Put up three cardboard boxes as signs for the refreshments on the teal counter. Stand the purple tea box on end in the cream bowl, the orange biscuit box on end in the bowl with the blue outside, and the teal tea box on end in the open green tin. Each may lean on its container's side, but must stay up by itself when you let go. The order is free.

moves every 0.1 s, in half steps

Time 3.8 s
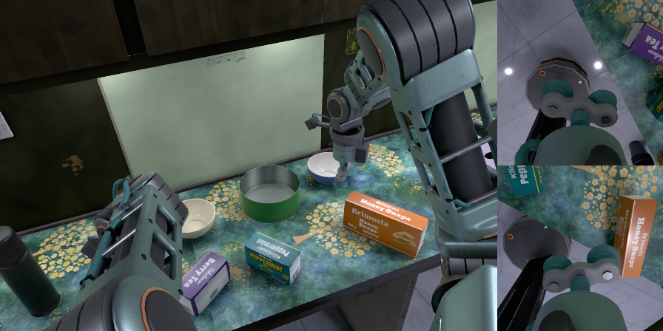C535 R547628411500600501544499590040e546529347 L451636342501600500545500589040e478557275

hold
R483506494 L490498486
R458516487500502500500 L477498464
R433526480500504500500 L469498450
R413532475500504500500 L468502448
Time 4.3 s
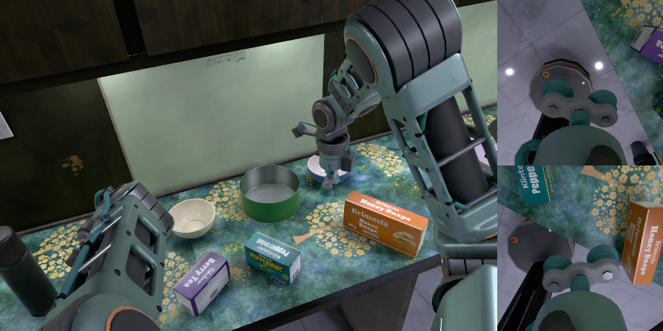C535 R537632408500600501546499589040e542531346 L447636335500600500545500589040e475555270

R406536472500504500500 L477502464
R408538473500504500500
R407538474500504500500 L500500500
R407538474499504502500
R406538472499504502500
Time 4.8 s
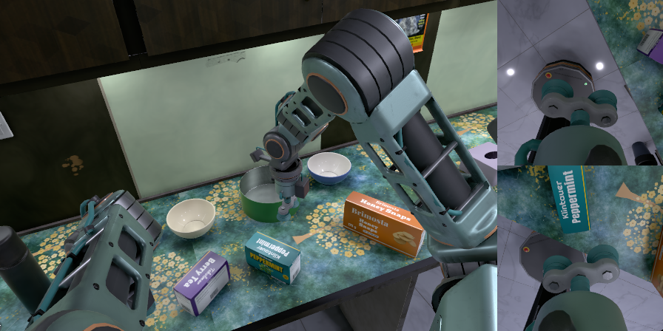C535 R514642402501600501549499587040e531537345 L445636332500600500545500589040e473554266

R404538471500504500500
R406538472500504500500
R407540474499504502500
R407540474499504502500
R407540474501504503500
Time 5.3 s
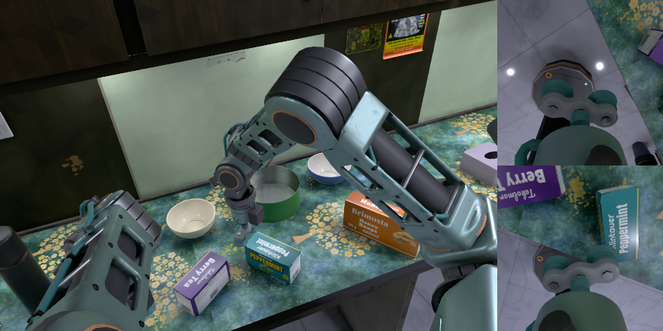C535 R486653393501600500553500585040e520547346 L445636332500600500545500589040e473554267

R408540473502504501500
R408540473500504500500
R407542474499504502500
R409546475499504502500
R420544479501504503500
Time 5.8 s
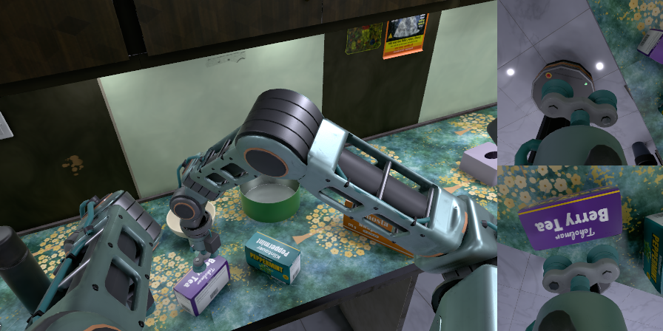C535 R461665386501600500556500583040e509560349 L445636332500600500545500589040e473554267

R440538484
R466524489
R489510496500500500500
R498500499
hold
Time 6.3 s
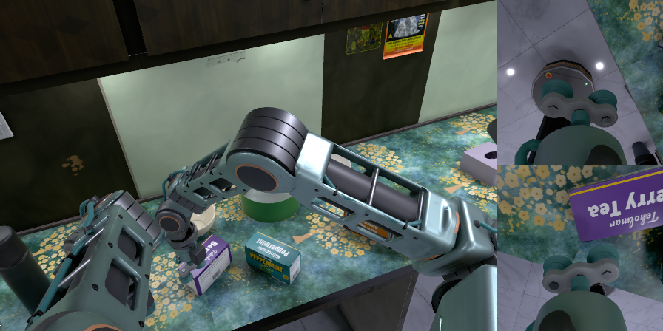C535 R455669384500600500557500582040e505567350 L445636332500600500545500589040e473554267

hold
hold
hold
R500502528500502500500
R498508557
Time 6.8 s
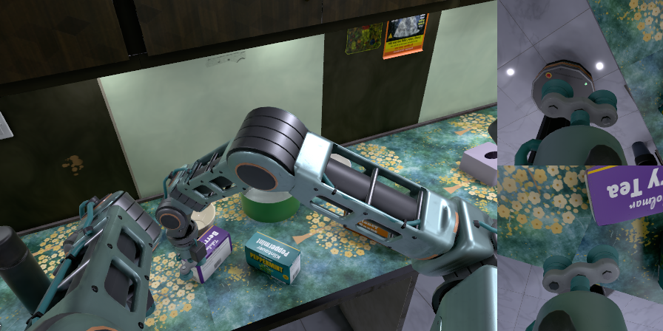C535 R454670388500600500557500582040e505567351 L445636331501600500545500589040e473554267

R497520571
R498530570500502500460
R498532546
R501528522
R500524504
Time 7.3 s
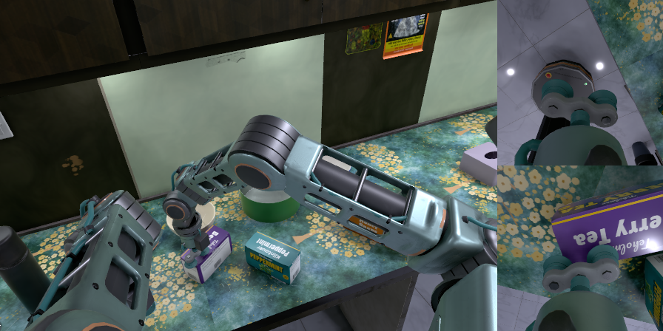C535 R454677400501600500558500582000e504576362 L445636332501600500545500589040e473554267

R500520500501500503500
R500516500
R500510500
L500500500
hold
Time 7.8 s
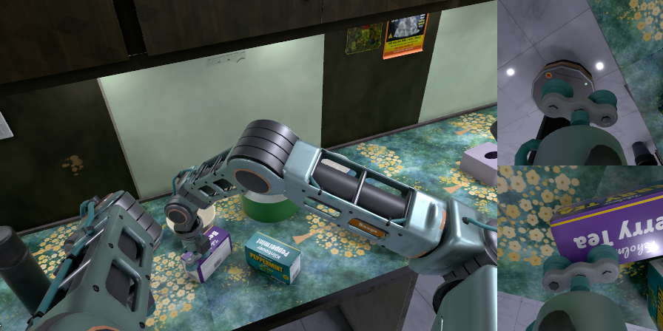C535 R454679400500600501558499582000e503577362 L445636331500600500545500589040e473554266

hold
R500506500498500499530
hold
hold
hold
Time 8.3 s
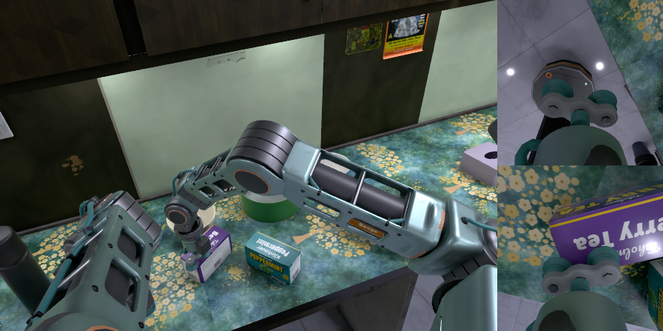C535 R454680400500600500558500582040e503578362 L445636331501600500545500589040e473554266

hold
hold
R499496502
R500474511
R500454523500500500460
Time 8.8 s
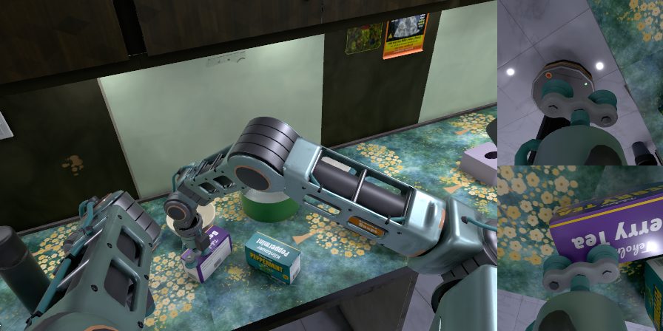C535 R454676402500600500558500581040e504577363 L445636331501600500545500589040e473554266

R500476534
R501512539
R502530530
R500530513
R499520502
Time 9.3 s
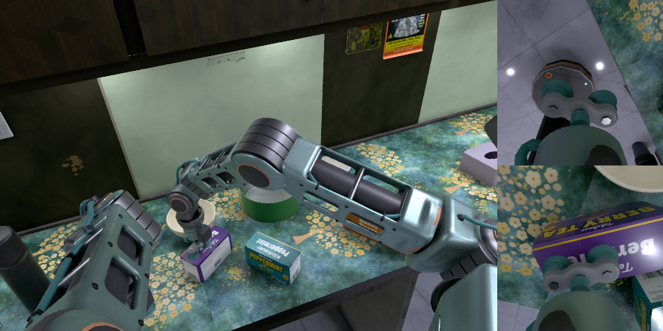C535 R454679409500600500558500582000e505580368 L445636332501600500545500589040e473554266

R501508498
R501508498
R500508500
hold
hold
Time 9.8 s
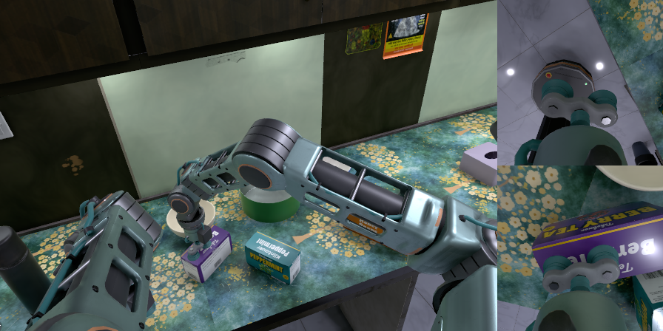C535 R454679408499600500558500582000e505581368 L445636331500600500545500589040e473554266

R500480500499502502500
R500450500500506506500e511460487
R502416501501510513500
R504398500503514516500
R504402500501514515500
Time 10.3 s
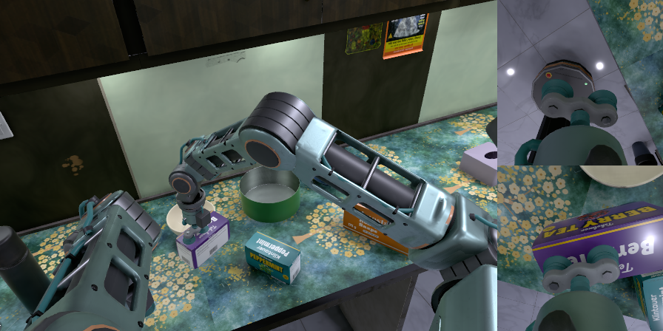C535 R455661408490599502564505576000e509568365 L445636331501600500545500589040e473554266

R504422501500512511500
R501456503500506506500
hold
hold
hold
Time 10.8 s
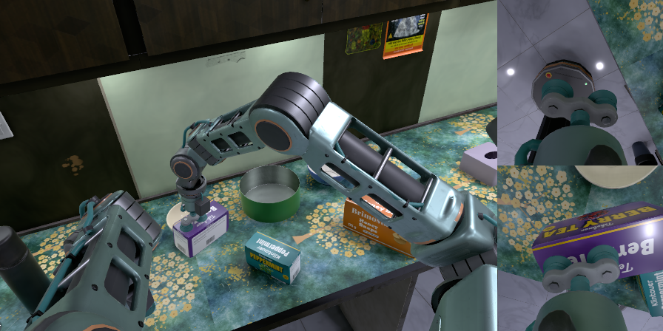C535 R455654409486599502567508574000e514560364 L445636331501600500545500589040e473554266

R501494503501508509500
R502488505502516518500
R504482506502520522500
R504482508504522525500
R501482509502526529500
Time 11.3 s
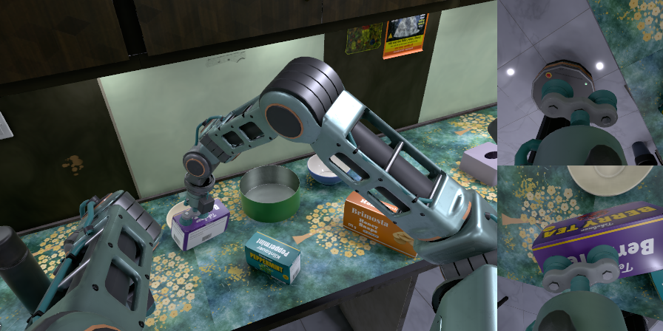C535 R456650410468595508575520563000e518555363 L445636331501600500545500589040e473554266

R501484509502526529500
R502484511502524529500
R502486511502524529500
R502488511502526529500
R501488513502526529500
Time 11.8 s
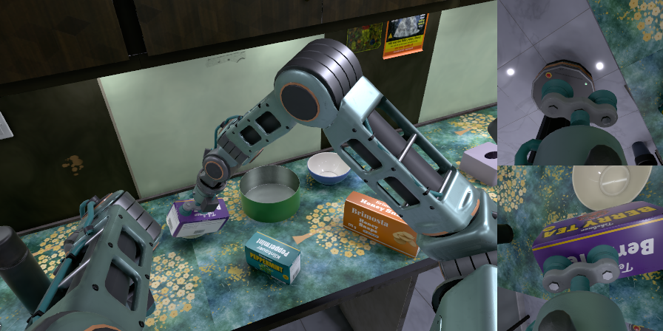C535 R456647413449584518580538547000e524549363 L445636331501600500545500589040e473554266

R500490513502524529500
R500492513504526529500
R500494513502526529500
R500494513502524529500e497502497
R499496515502524529500e492506497
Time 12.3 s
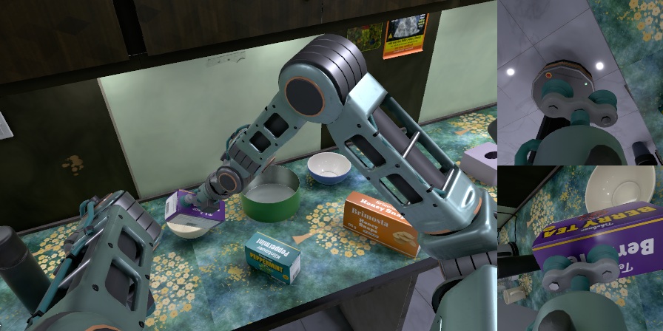C535 R456645417434568533575559529000e525548364 L445636331501600500545500589040e473554266

R499498515502526529500e492508499
R497498514502526529500e489510500
R497498514504526529500e485512499
R498500512504526529500
R498502512502526529500
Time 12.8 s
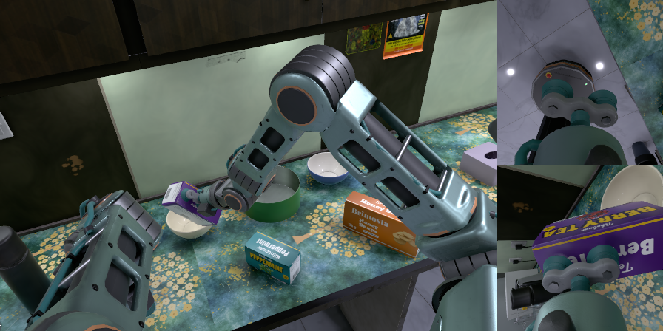C535 R455644421428546553560579513000e522551364 L445636331501600500545500589040e473554266

R495502513502524529500
R495504513502524529500
R497506514504526529500
R495506513504526529500
R493506512502526529500
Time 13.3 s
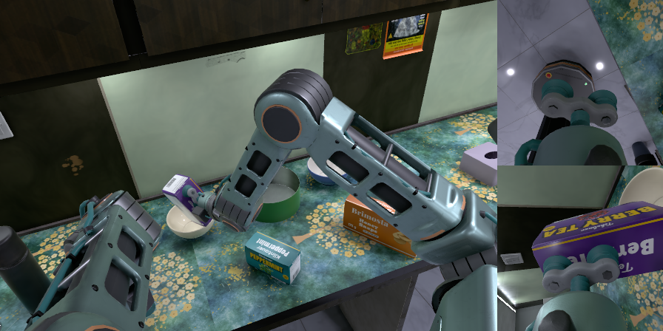C535 R454646424433526569539592504000e516560366 L445636331501600500545500589040e473554266

R493506512502526529500
R494506515504526529500
R493506514504526529500
R493508514504526529500
R493508514504526529500
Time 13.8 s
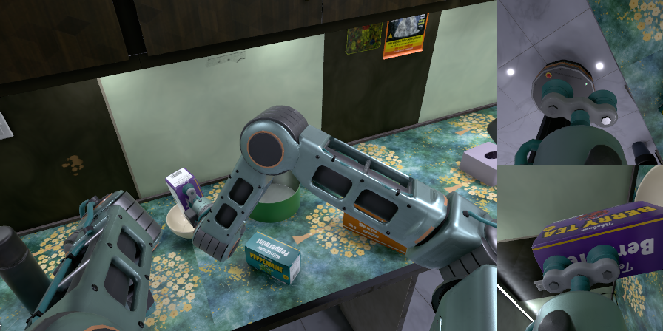C535 R452648427447508584514599499000e509575371 L445636331500600500545500589040e473554266

R487510523503522527500
R484514532502520522500
R482520544501512513500
R481522546
R487514529
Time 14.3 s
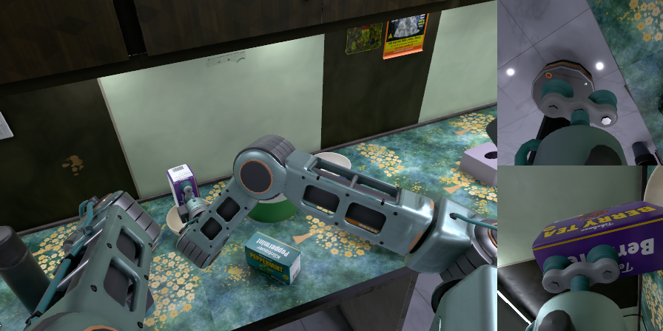C535 R448652437457500590500600500000e504590373 L445636331501600500545500589040e473554266

R497504509
R500498500
hold
R500506500502500501500
R502534501
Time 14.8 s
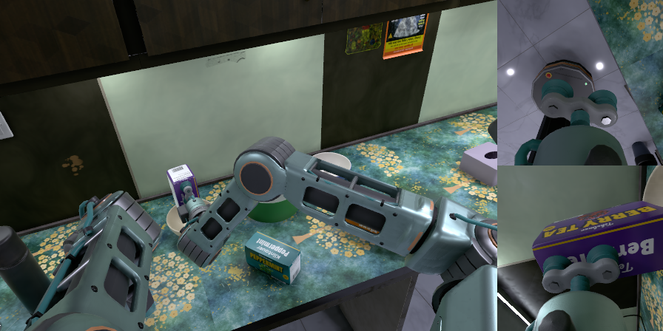C535 R447653437456500590500600500000e504591374 L445636331501600500545500589040e473554266

R503560497
R501560496
R501546498
R502534501
R502526501
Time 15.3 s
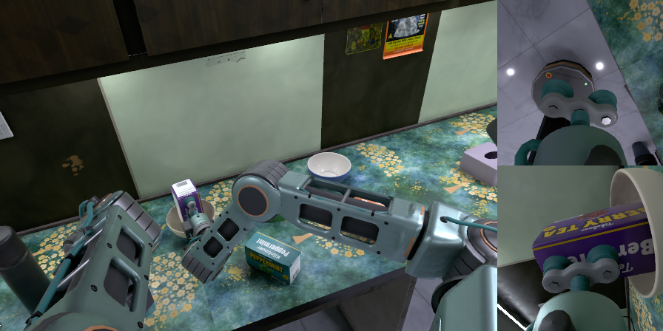C535 R448666437456500590500600500000e502604374 L445636331501600500545500589040e473554266

R500518500
R500510500500500500530
hold
hold
hold
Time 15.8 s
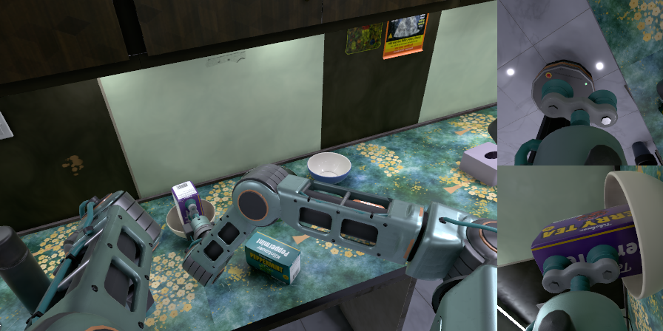C535 R448668437456500590500600500040e502606374 L445636331501600500545500589040e473554266

R500502500
hold
hold
hold
hold
R509494482
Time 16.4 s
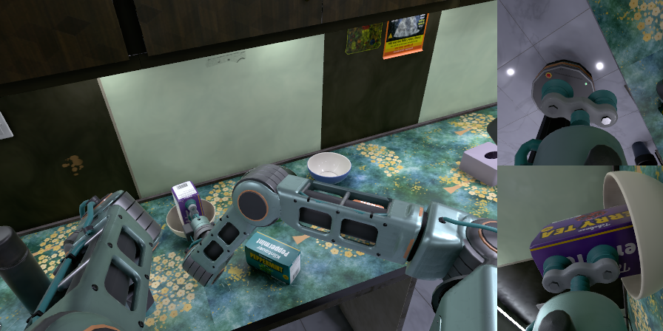C535 R448669437456500590500600500040e502606374 L445636331501600500545500589040e473554266

R519490465497498497500e497474490
R526490463487496489500
R531490469479494482500
R537492475472492477500
R537496480470490476500
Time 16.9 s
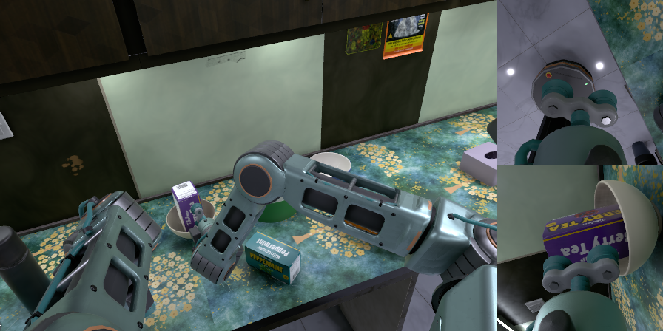C535 R455667429453517587512598487040e505591375 L445636331501600500545500589040e473554266

R537496480471490474500
R539496480471492474500
R539496480471492474500
R539498480470490476500
R539498482470490476500
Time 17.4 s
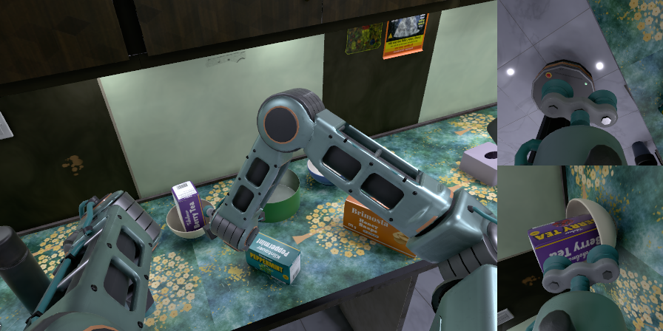C535 R464666424453546576533588467040e518570381 L445636331501600500545500589040e473554266

R539498482470490476500
R539498482471490474500
R539498482471490474500
R538498482471490474500
R540500483470492476500
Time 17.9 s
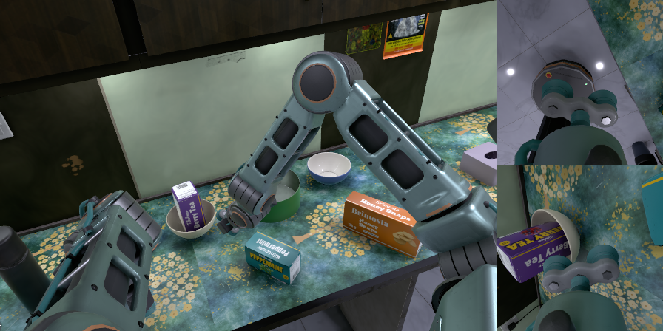C535 R475666419462576553557565449040e533559388 L445636331501600500545500589040e473554266

R540500485470492476500
R540500485471490474500
R538500484471490474500
R538502484473492475500
R540502485473492475500
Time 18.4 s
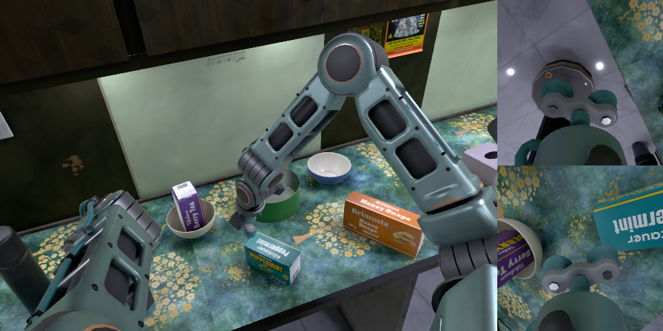C535 R486666415478593529572535441040e543555392 L445636331501600500545500589040e473554266

R540502485470490476500
R540504485470490476500
R539508487473492475500
R532510488478494479500
R525512490484496486500
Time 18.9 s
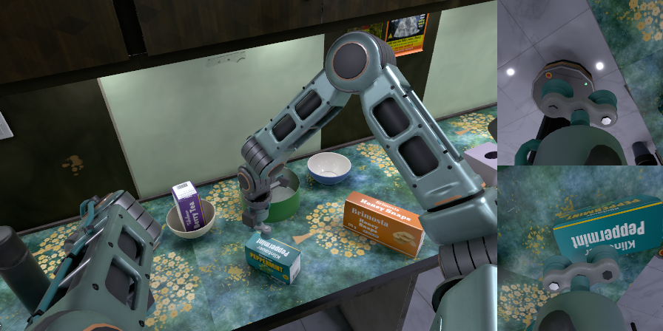C535 R495667411496600505581507442040e546556394 L445636332501600500545500589040e473554266

R515508495
hold
R501500498
hold
hold
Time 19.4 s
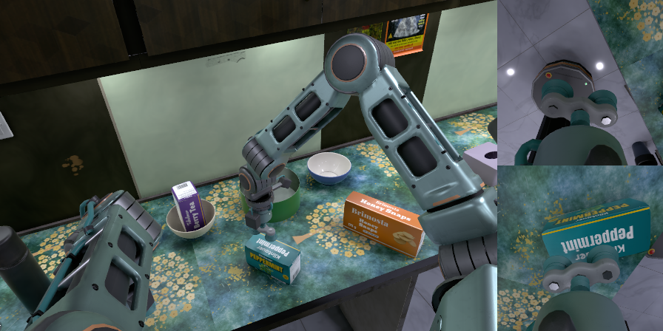C535 R498669410500600500582500443040e546557395 L445636331501600500545500589040e473554266

hold
R499520502
R499540502500500500460
R500542500
R500530500
